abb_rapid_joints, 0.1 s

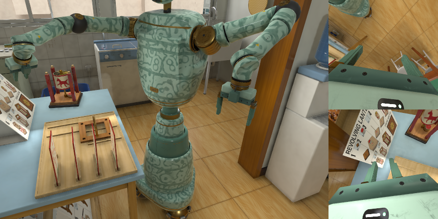R joints 107 17 -129 41 -125 106 75, 638 -386 339, 2 -60 -80, -100 -3 0, 34. L joints 39 122 -56 130 121 -71 33, 239 484 290, 1 -1 -100, -1 100 -1, 110. Torso joints 385. Base. Camera 972 747 717, -68 -55 -48, -64 77 2
T_ROB_R: MoveAbsJ [107.1,17.3,-129.1,40.9,-124.7,106.4,74.8], vmax, fine, tool0;
T_ROB_R: g_MoveTo 33.9;
T_ROB_L: MoveAbsJ [38.7,121.9,-56.0,129.8,121.0,-70.5,33.4], vmax, fine, tool0;
T_ROB_L: g_MoveTo 110.0;
Set_torso [385.5];
Set_base [0.0,0.0,0.0];

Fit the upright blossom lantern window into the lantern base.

T_ROB_R: MoveAbsJ [107.2,17.5,-129.1,41.2,-124.7,106.3,74.9], vmax, fine, tool0;
T_ROB_L: MoveAbsJ [38.7,121.9,-55.9,129.8,121.0,-70.6,33.4], vmax, fine, tool0;
